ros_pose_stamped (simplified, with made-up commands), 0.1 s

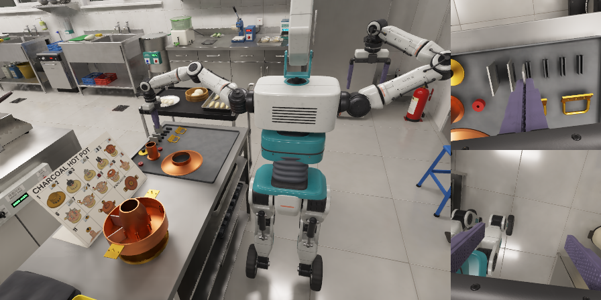R 300 -308 329, 0 0 -100, 0 -100 0, 128. L 207 787 98, 1 0 -100, 100 -4 1, 2. Base. Camera -1034 -14 859, 78 25 -57, 25 -97 -8
right_pose: {position: {x: 0.3000, y: -0.3081, z: 0.3290}, orientation: {x: -1.000, y: 0.000, z: 0.000, w: 0.000}}
right_gripper: {position: 0.1280}
left_pose: {position: {x: 0.2072, y: 0.7872, z: 0.0982}, orientation: {x: 0.720, y: 0.694, z: 0.004, w: 0.001}}
left_gripper: {position: 0.0019}
base: {forward: 0.0000, left: 0.0000, turn_left: 0.000}

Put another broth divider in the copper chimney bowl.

right_pose: {position: {x: 0.3000, y: -0.3084, z: 0.3289}, orientation: {x: -1.000, y: 0.000, z: 0.000, w: 0.001}}
left_pose: {position: {x: 0.1731, y: 0.7681, z: 0.1322}, orientation: {x: 0.650, y: 0.760, z: 0.000, w: 0.001}}
left_gripper: {position: 0.0000}
base: {forward: -0.0001, left: 0.0000, turn_left: 0.000}
